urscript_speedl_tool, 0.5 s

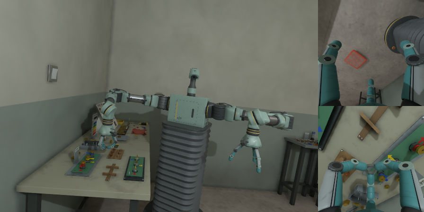R -279 404 1024, -1 100 0, -97 -1 -25, 21, tips 0 -19 131, 16 9 131, -16 9 132. L 502 337 881, 0 100 0, -93 0 37, 142, tips 0 82 147, 71 -41 147, -71 -41 147. Base. Camera 488, 1 11 99, 99 -11 0

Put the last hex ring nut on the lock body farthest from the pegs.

speedl(in_tool([0.180, -0.188, -0.001, 0.00, 0.01, -0.28]), a=5) # right
rq_move(244) # right
set_thumb([0.000, 0.000, 0.000]) # right
set_index([0.000, 0.000, 0.000]) # right
set_middle([0.000, 0.000, 0.000]) # right
speedl(in_tool([0.000, -0.001, 0.000, 0.00, 0.00, 0.00]), a=5) # left
rq_move(0) # left
set_thumb([0.000, 0.000, 0.000]) # left
set_index([0.000, 0.000, 0.000]) # left
set_middle([0.000, 0.000, 0.000]) # left
set_base([0.000, 0.000, 0.000])
